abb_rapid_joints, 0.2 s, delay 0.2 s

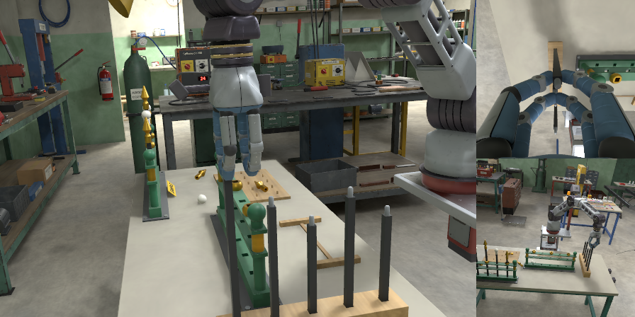R joints -27 43 57 0 79 116, 904 318 324, -1 0 -100, 1 -100 0, 5, tips 18 -8 146, 18 13 146, -18 4 144, -18 -4 145. Torso joints 406. Base. Camera 1014 917 505, -18 -95 -26, -98 20 -5
MoveAbsJ [-27.0,43.5,57.3,0.4,79.5,116.2], vmax, fine, tool0;
g_MoveTo 4.7;
Set_thumb [17.9,-7.7,145.5];
Set_index [18.4,13.0,146.0];
Set_middle [-18.4,4.3,144.5];
Set_ring [-18.4,-4.4,144.7];
Set_torso [406.0];
Set_base [0.0,0.0,0.0];

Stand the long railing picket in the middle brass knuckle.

MoveAbsJ [-25.6,41.0,47.4,0.3,91.7,114.9], vmax, fine, tool0;
g_MoveTo 0.0;
Set_thumb [18.0,26.3,121.5];
Set_index [18.4,-35.9,106.3];
Set_middle [-18.4,-39.0,104.8];
Set_ring [-18.4,39.0,105.0];
Set_base [0.0,0.1,0.0];
